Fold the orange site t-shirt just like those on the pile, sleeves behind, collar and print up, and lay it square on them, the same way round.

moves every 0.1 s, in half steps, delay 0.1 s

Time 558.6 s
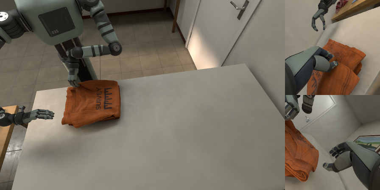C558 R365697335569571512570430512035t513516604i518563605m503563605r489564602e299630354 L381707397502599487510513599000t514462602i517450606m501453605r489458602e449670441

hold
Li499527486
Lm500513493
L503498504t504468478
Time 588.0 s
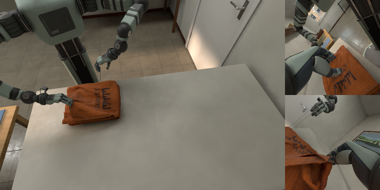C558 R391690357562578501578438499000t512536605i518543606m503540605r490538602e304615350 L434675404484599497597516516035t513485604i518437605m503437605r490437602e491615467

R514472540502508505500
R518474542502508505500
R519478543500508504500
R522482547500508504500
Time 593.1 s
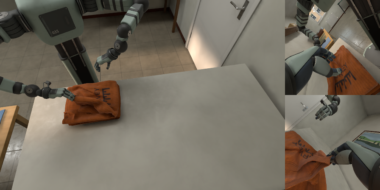C558 R390694362562578501578438499000t511536605i518542606m503540606r490538602e299621353 L434675404484599497597516516035t513485604i518437605m503437605r490437602e491615467

R485528466501492494500
R488528468501492494500
R489530471498492495500
R490530474498492495500
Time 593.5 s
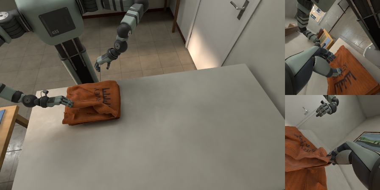C558 R387701355566575506575434504000t511536605i518542606m503540606r490538602e302626352 L434675404484599497597516516035t513485604i518437605m503437605r490437602e491615467

R491530475498492495500
R492528477498494495500
R493528480500494496500
R495526481500494496500
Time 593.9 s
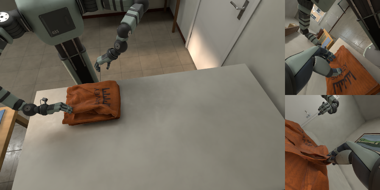C558 R385708349568573509572432508000t511536605i518542606m503540606r490538602e306634353 L434675404484599497597516516035t513485604i518437605m503437605r490437602e491615467

R495524484500496496500
R496522486499496497500
R496520486497496496500
R496514491
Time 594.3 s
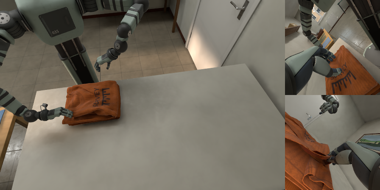C558 R385713345570571512570430511000t511536605i518542606m503540606r490538602e309642355 L434675404484599497597516516035t513485604i518437605m503437605r490437602e491615467

R497506496
R500500500500500500500
R501498503500498500500
hold
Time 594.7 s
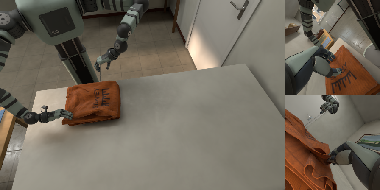C558 R384714344570571512570429512000t511536605i518542606m503540606r490538602e309644355 L434675404484599497597516516035t513485604i518437605m503437605r490437602e491615467

hold
R499498502
hold
hold
R501498503
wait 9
R502496501t507539476i496477487m502489493
Rt505527487i497484493m501493496r499502500
R503496502t502506497i499498498m501502499r499506500
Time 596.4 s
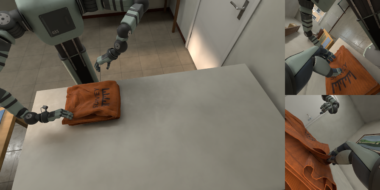C558 R385714344570571512570429512000t511536605i519542606m502541606r490539602e309644355 L434675404484599497597516516035t513485604i518437605m503437605r490437602e491615467

Rt502501499i499500500m501501500r500504500
R503498502t502498499i499504500m502504500r500506500
R503498502t502500499i499501499m501501499r500502500
R503496499t502498499i499505499m501505499r500504500
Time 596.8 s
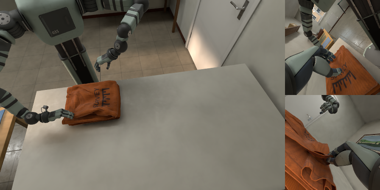C558 R386714344570571512570429512000t512532605i518544606m504544605r489545602e310644355 L434675404484599497597516516035t513485604i518437605m503437605r490437602e491615467

R503496499t502501499i499503498m500502499r500501500
R503496502t502498499i499507497m500504500r500504500
Rt500498500i500503499
R497498501t499494501i501505501m500505501r500506500
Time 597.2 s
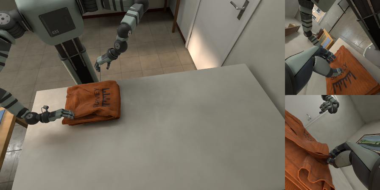C558 R386713344570571512570429512005t514531604i517549604m504548605r489548602e310643354 L434675404484599497597516516035t513485604i518437605m503437605r490437602e491615467

R489498499t499492501i501506502m500507501r500508500
R485498498t499490500i500508501m500509500r500509500
R484498500t500490500i500509500m500510500r500510500
R482498499t500493500
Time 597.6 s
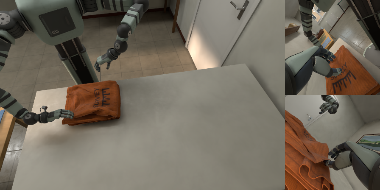C558 R384713343570571512570429512024t513521604i517558605m504558605r489558602e309643355 L434675404484599497597516516035t513485604i518437605m503437605r490437602e491615467

R480498498
R480496498
R480494498
R480488498
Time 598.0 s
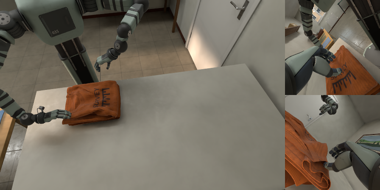C558 R379713343570571512570429512031t513518605i518561605m504562605r489562602e306643356 L434675404484599497597516516035t513485604i518437605m503437605r490437602e491615467

R480482498
R480474498
R482468499499500502500e473468499
R486460497497500510500e472438493
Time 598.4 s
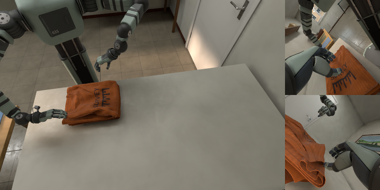C558 R375708342569571512570430512031t513517605i518561605m504562605r489562602e302637355 L434675404484599497597516516035t513485604i518437605m503437605r490437602e491615467

R489454499496500519500
R493450501495500525500
R497450501495500525500
R503452502495500525500
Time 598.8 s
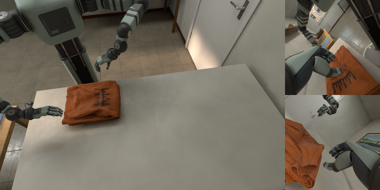C558 R373698341557582509581442514031t513517605i518561605m504562605r489562602e296618354 L434675404484599497597516516035t513485604i518437605m503437605r490437602e491614467

R510454503496500523500
R514454503496500523500
R516458504495500525500
R520460505495500525500
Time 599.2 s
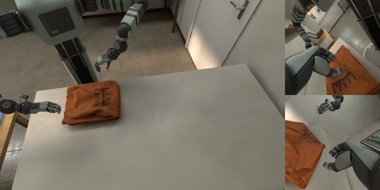C558 R375689342541591507590459515031t513517605i518561605m504562605r489562602e297602355 L434675404484599497597516516035t513485604i518437605m503437605r490437602e491614467

R525460505496500523500
R524462506498500524500
R524464506497500526500
R526466507495500525500
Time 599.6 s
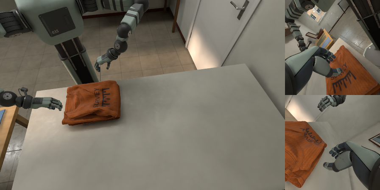C558 R380681342523597504596477516031t513517605i518561605m504562605r489562602e304588356 L434675404484599497597516516035t513485604i518437605m503437605r490437602e491614467

R527466508496500523500
R527468508496500523500
R525470509496500523500
R523472508496500523500
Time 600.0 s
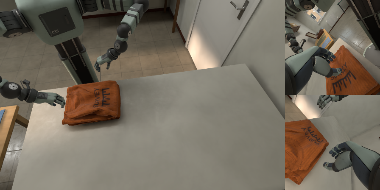C558 R385674343505600501599495516031t513517605i518561605m504562605r489562602e315576358 L434675404484599497597516516035t513485604i518437605m503437605r490437602e491614467

R521474507496500523500
R519476506495500525500
R517480507496500523500
R510488506498500512500
